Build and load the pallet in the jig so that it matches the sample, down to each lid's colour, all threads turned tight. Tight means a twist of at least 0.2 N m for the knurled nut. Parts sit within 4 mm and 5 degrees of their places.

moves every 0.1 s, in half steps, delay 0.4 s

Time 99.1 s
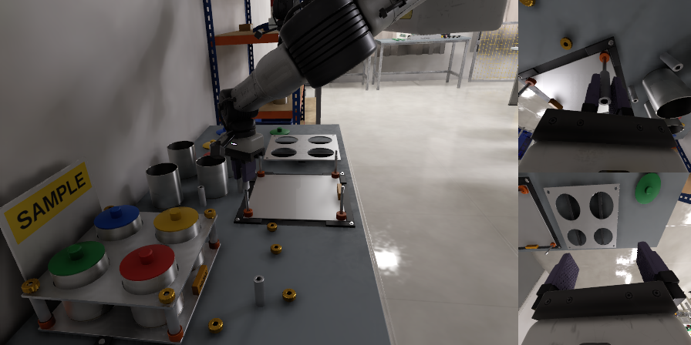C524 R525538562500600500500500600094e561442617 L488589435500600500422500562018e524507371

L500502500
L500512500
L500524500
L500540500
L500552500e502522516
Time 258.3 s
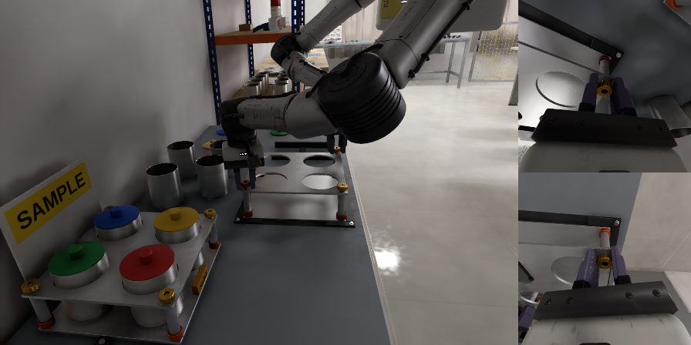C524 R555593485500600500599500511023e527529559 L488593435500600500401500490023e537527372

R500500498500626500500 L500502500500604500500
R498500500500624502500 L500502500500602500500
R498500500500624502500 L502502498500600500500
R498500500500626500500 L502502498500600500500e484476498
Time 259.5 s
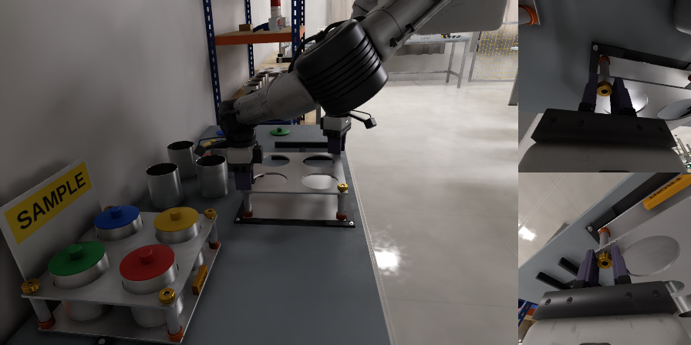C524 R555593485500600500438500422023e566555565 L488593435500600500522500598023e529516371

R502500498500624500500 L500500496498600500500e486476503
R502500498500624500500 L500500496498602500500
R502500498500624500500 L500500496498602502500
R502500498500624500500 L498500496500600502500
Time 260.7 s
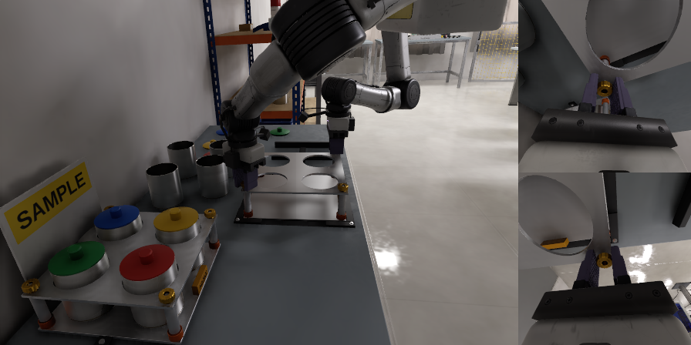C524 R555593485500600500532500595023e624562526 L488593435500600500561500420023e521503374

R502500498500624500500e502500500 L496500500500602502500
R502500498500624500500e500500502 L496500500500602500500
R502500498500624500500e500500502 L496500500500602500500
R502500498500616500500e502500502 L496500500500594502500
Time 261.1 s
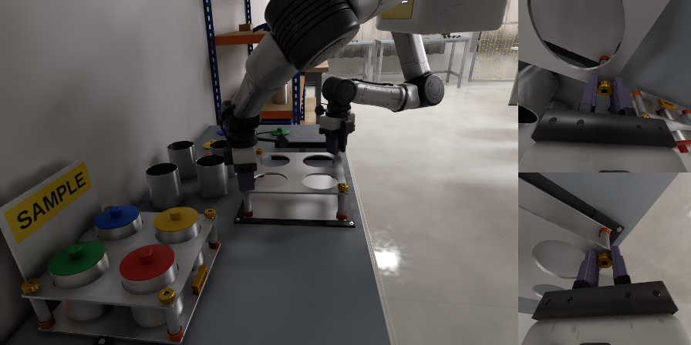C524 R555593485500600500590500544023e629559518 L488593435500600501502500400023e519500375

R502500498500576500500e500502502 L496500502500560502500
L496500502500524502500
hold
hold
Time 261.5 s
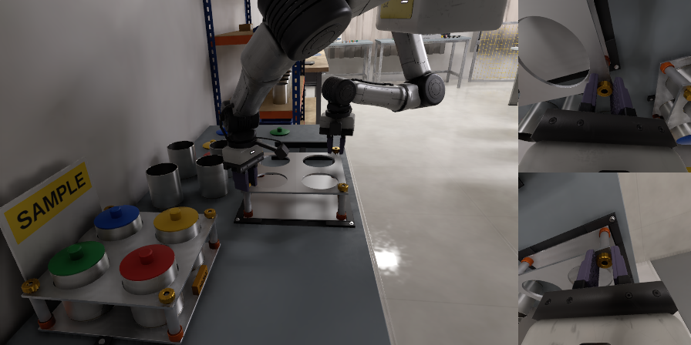C524 R555593485500600500591500457023e629559518 L488593435501600500435500424023e517497377

R500500502500500500500 L500500502500500500500
hold
hold
hold
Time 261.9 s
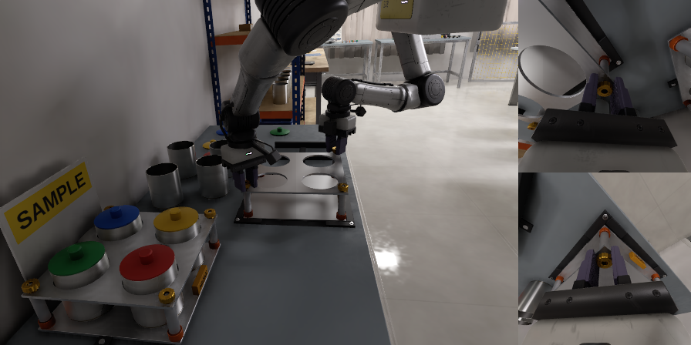C524 R555593485500600500571500430023e629559518 L488593434500600500417500444023e516495378

R500500502500498500510 L500500502500500500510
R500500502500498500509 L500500502500500500509
hold
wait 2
L500500498
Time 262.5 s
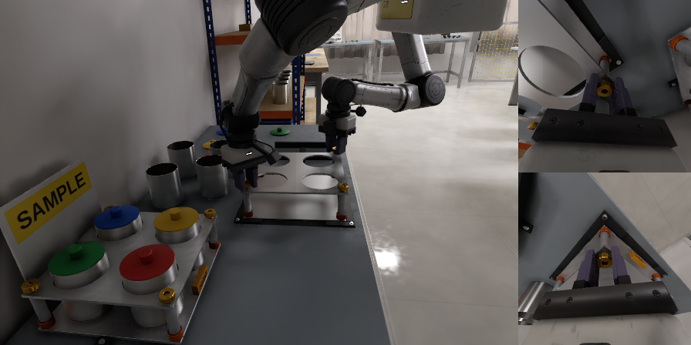C524 R555593485500600500570500429023e629559518 L488593434500600500417500445023e516495378

R500498496500496500500 L500500498500496500500
R500500496500460500500e495504511 L500500500500466500500
R500500496498414500500 L498500502500428500500
R500500498498388500500 L496500502500406500500
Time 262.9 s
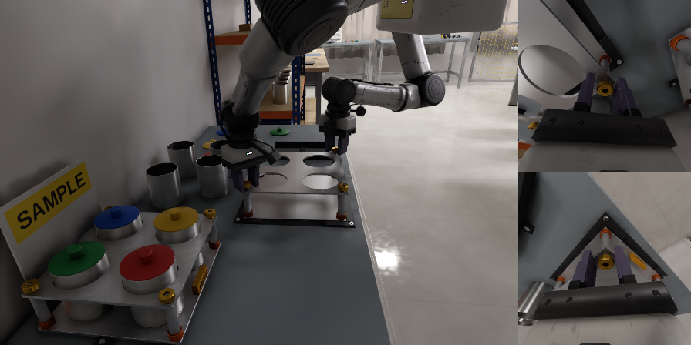C524 R555594486500600500571500429032e629559518 L488593435500600500417500445032e516495378

R500500502500382500500 L498500502500402500500
R500500502500382500500e433522589 L500498500500400502500
R500500500500380500500 L502500498500400500500e507512493
R500500500500382500500 L498500500500400500500
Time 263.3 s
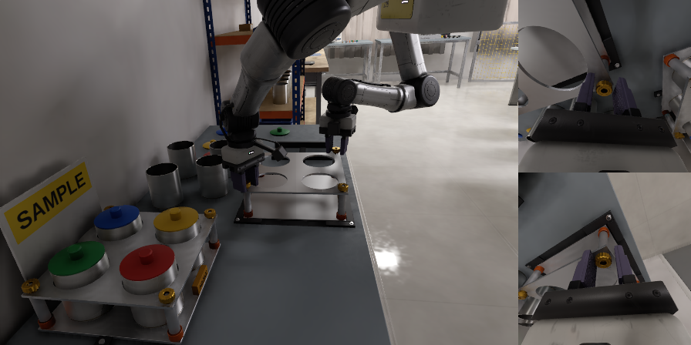C524 R555593485500600500596500472032e624561526 L488593435500600500447500415032e517498377

R498500500500382498500e404502582 L498500502500400500500
R500500498500382498500 L502500500500400500500
R498500500500382498500e402490566 L500500500500400500500
R500500498498382498500 L500500500500400500500
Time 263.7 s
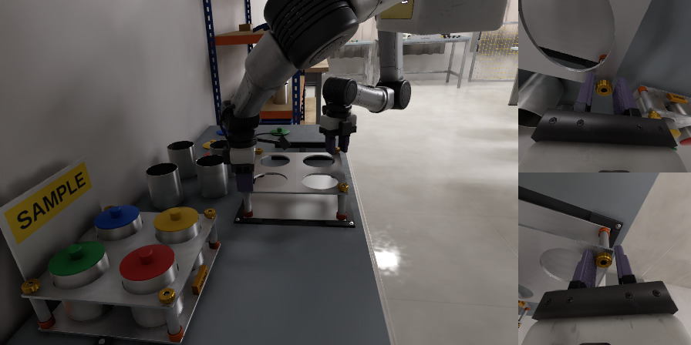C524 R555593485499600501589500545032e613565539 L488593435500600500506500400032e519500375

R500500500500382498500 L500500500500400500500
R500500500500382498500 L500500500500400500500e510516495
R500500500500382498500 L500500498500400500500
R498500500500382500500e410468529 L500500500500400500500
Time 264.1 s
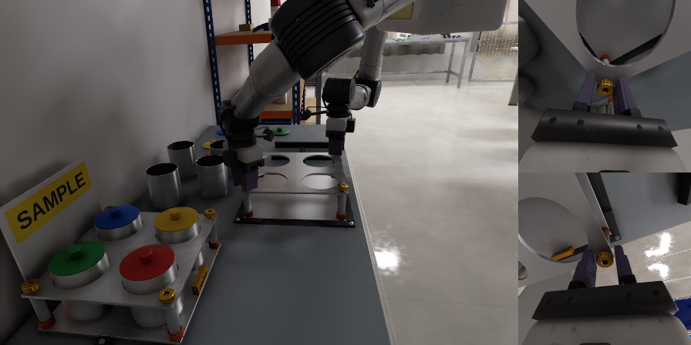C524 R555593485500600500515500599032e589563557 L488593435500600500577500436032e522505374

R500500500500382500500 L500500502500400500500
R500500500500382498500 L500500500500398500500
R500500500500382498500 L500500500500400500500e512516497
R500498498500382498500 L502500500500400500500
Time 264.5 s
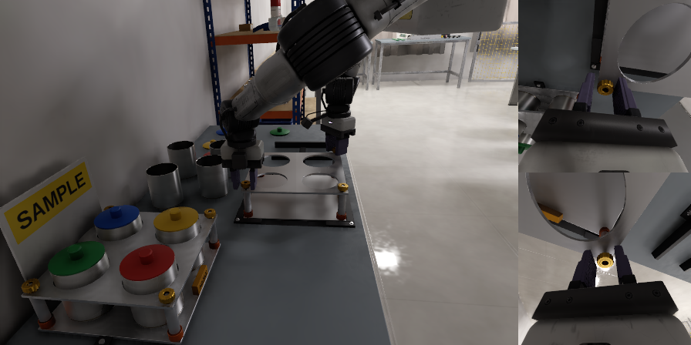C524 R555594485499600501436499577032e572558564 L488593435500600500600500502032e524508372

R500498500500382498500 L500500500500400500500
R500500500500382498500 L500500500500398500500
R500500500500382500500 L500500500500400500500e512516497
R500500500500382500500e439458490 L500500500500400500500
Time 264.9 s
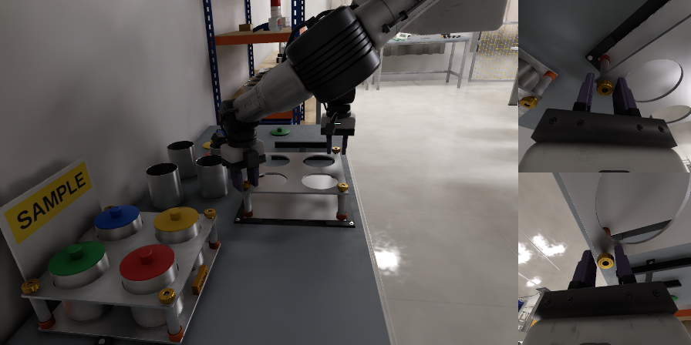C524 R555594485500600500401500513032e559552566 L488593435500600500579500561032e526511372

R500498498500382500500 L500500498500400500500
R500500500500382498500 L500500500500400500500
R498500500500382498500 L500500500500400500500
R498500500500382500500 L500500500500400500500e514520501
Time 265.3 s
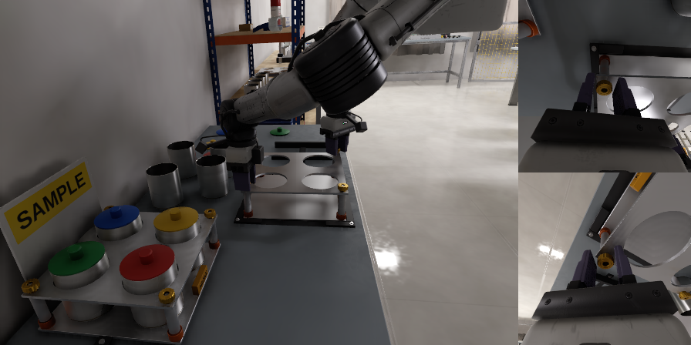C524 R555594485499600500432500427032e541541565 L488593435500600500511500599032e529516371

R500498500500382500500 L500500500500400502500
R502498498500382500500 L500500500500400502500
R500500500502382500500 L500500500500400500500e514522503
R500500500502382500500 L500500500500400500500
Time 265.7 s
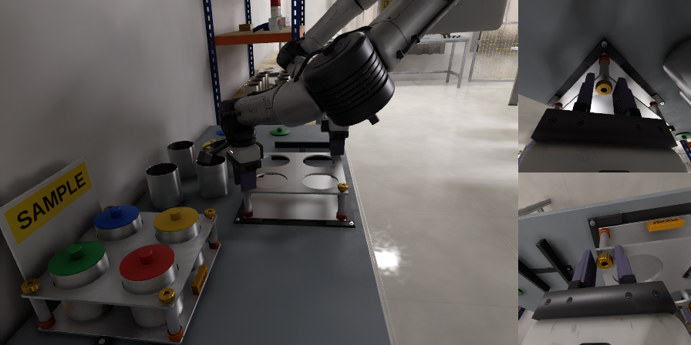C524 R555594485500600500500500400032e532533562 L488593435500600500450500587032e532520372

R498500500500384498487 L500500500500402500487
R500498500500420498500e475460468 L500500500500432500500
R500500502500466500500
R502500500
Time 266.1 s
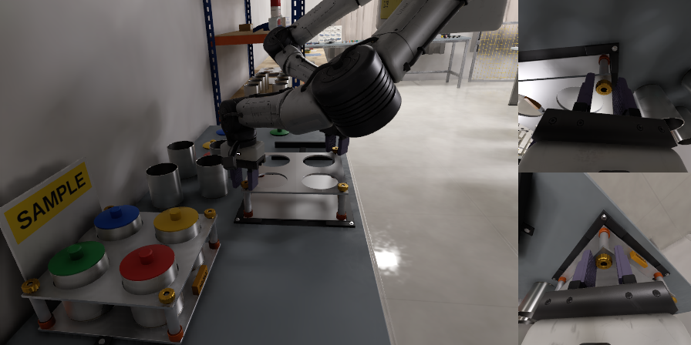C524 R555594485499600500582501443032e517518551 L488593435500600500403500523032e536526372

R500500500 L500500500500500502500
hold
R502500500500504498500 L498500500500502500500
R502500498500538498500 L498500500500532500495
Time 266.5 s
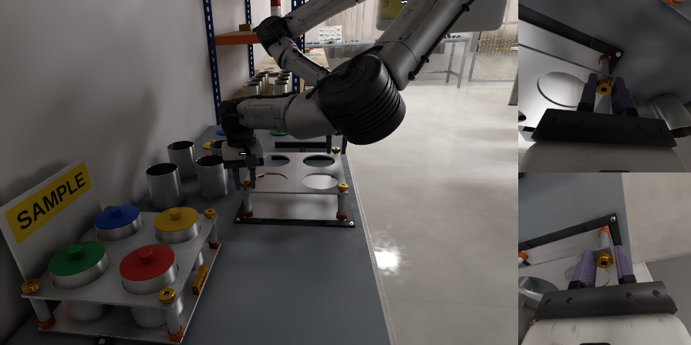C524 R555594485500600500597500475029e514513547 L488593435500600500400500493024e538528373

R502500498500584500495 L498500500500572500500e485478495
R502500498500612500500 L498500500500596500500
R500500500500618500500 L498500500500600500500
R500500500500620500500 L498500500500602500500
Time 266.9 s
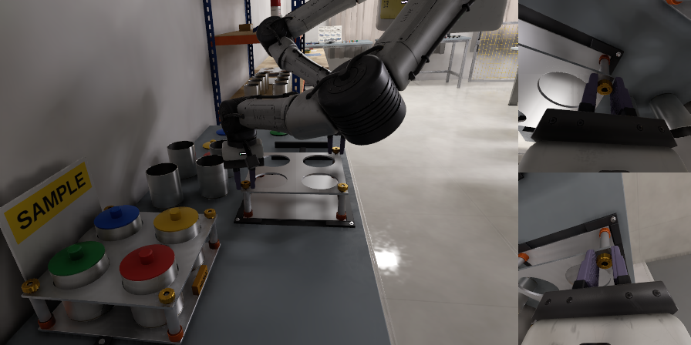C524 R555594485500600500596500472023e514513547 L488593435500600500400500495023e538528373

R500500500500620500500 L500500500500602500500e481474496
R500500500500620500500 L500500500500602500500
R500500500500620500500 L500500500500602500500
R500500500500622502500 L500500500500600500500
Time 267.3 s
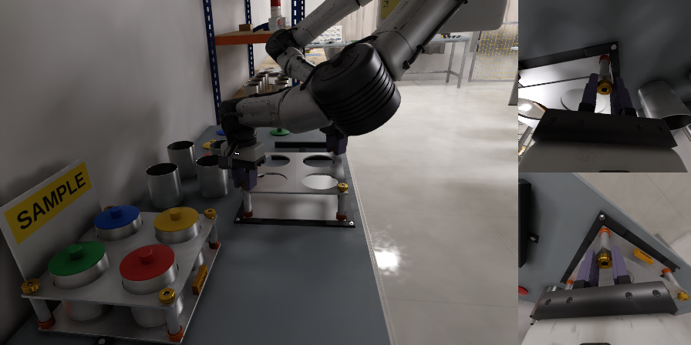C524 R555594485500600500550500413023e522524556 L488593435500600500418500557023e535524372

R500500500500620502500 L500500500500600500500e484476500
R500500502500620500500 L500500500500600500500
R500500502500620500500 L500500500500600500500
R500500502500620500500 L500500500500600500500
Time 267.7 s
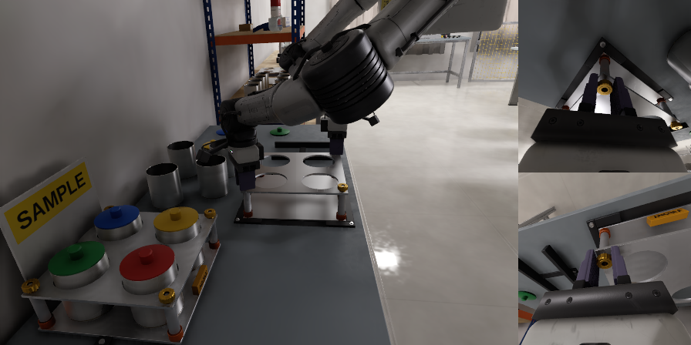C524 R555594485500600500468500405023e534535563 L488593435500600500477500597023e532519371

R502500502500620500500 L500500500500600500500e482476504
R502500502500620500500 L500500500500600500500
R502500502500618500500 L500500500500600500500
R502500502500618500500 L500500500500600500500
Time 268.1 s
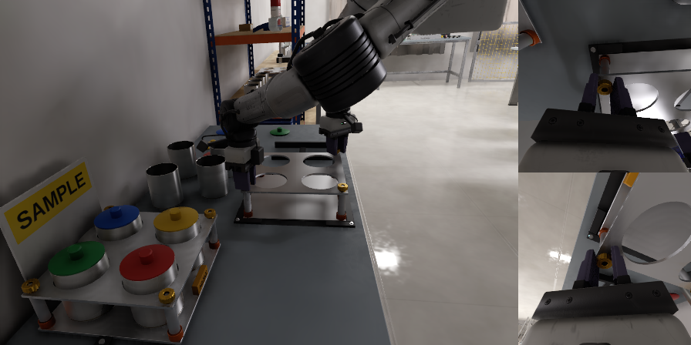C524 R555594485500600500407500463023e548546566 L488593435500600500547500589023e529515371

R502500502500620500500 L500500500500600500500
R502500500500620500500 L500500500500600500500e485478508
R504500500500620500500 L498500500500602500500
R504500500500620500500 L498500500500600500500
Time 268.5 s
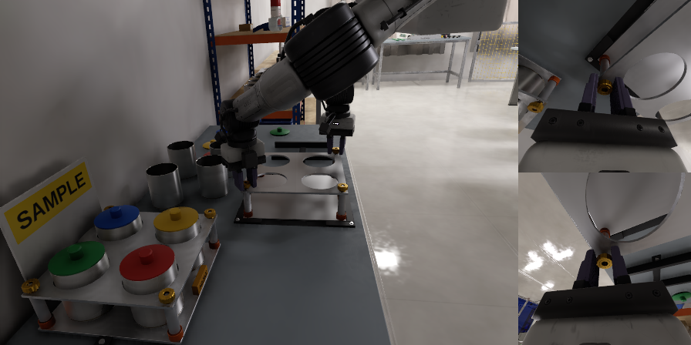C524 R555594485500600500411500545023e563554566 L488593435500600500593500536023e526511372

R504500500500620500500 L498500500500600502500
R504500500500620500500e588518453 L498500500500600502500e487480507
R504500500500618500500 L498500500500600502500
R502500500500620500500 L498500500500600500500
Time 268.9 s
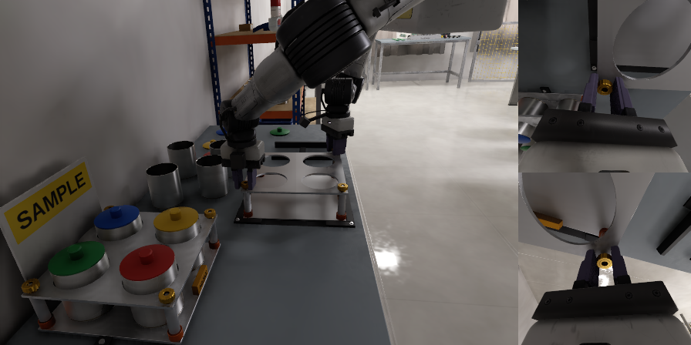C524 R555594485500600500475500597023e581561561 L488593435501600500594500465023e523507373

R502500500498620500500e588502433 L498500500500602500500
R502500500498620500500 L498500500500600502500
R502500500500620500500e580490420 L498500500500600502500e487480509
R502500498500620500500 L498500500500600502500
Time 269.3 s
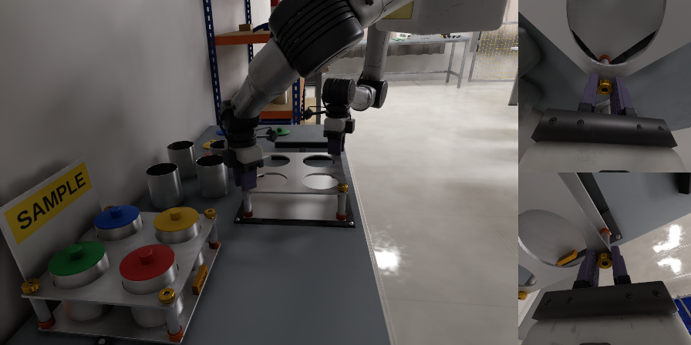C524 R555594485500600500556500583023e599565552 L488593435500600500548500412023e521503374

R502500498500620500500e569478409 L498500500500602500500
R502500498500620500500 L500500500500600500500
R502500500500616500500e545474427 L500500500500598500500
R502500500500582500500e520486464 L500500500500568500500
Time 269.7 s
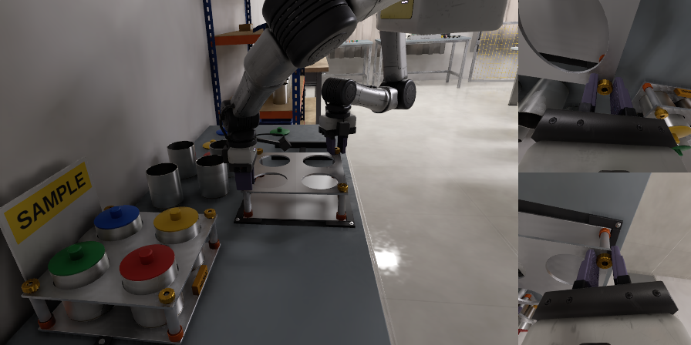C524 R555594485500600500599500512023e616564537 L488593435500600500478500402023e519499376

R500500500500536500500 L498500500500530500500
hold
hold
R500500500500500500510 L500500500500500500510
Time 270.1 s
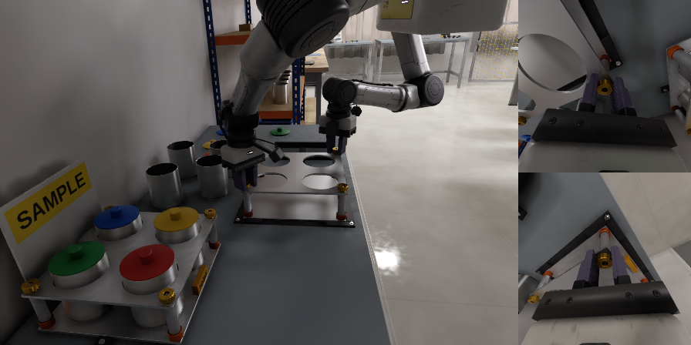C524 R555594485500600500576500436023e629559519 L488593435500600500421500439023e516496378

R500500500500500500509 L500500500500500500509
hold
hold
hold
hold
